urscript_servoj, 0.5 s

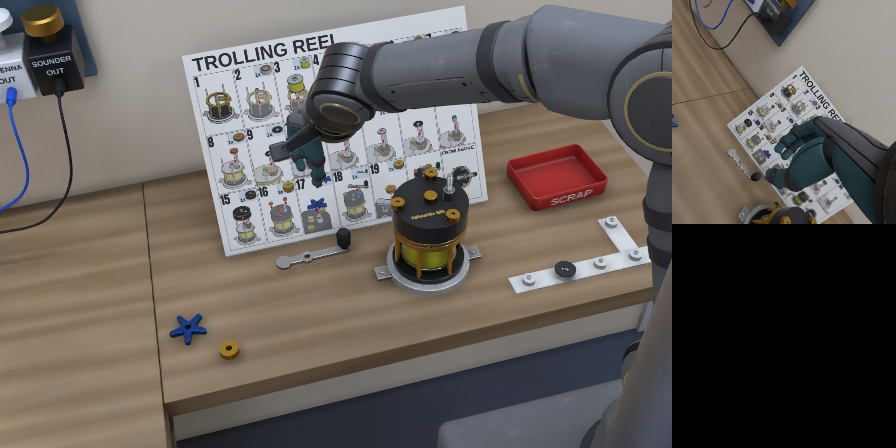R joints -7 14 31 103 -40 36 52, 480 250 1052, 0 0 -100, 98 17 0, 22, tips 13 22 105, 20 57 105, 5 57 105. Torso joints 577. Base. Camera -220 350 1658, 70 -13 -70, -23 -97 -6
servoj([-0.1196, 0.2526, 0.5422, 1.8034, -0.6989, 0.6205, 0.9103])
rq_move(185)
set_thumb([0.013, 0.022, 0.105])
set_index([0.020, 0.057, 0.105])
set_middle([0.005, 0.057, 0.105])
set_torso([0.577])
set_base([0.000, 0.000, 0.0000])

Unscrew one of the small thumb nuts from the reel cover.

servoj([-0.1144, 0.3422, 0.5868, 1.7109, -0.7429, 0.8145, 1.1555])
rq_move(186)
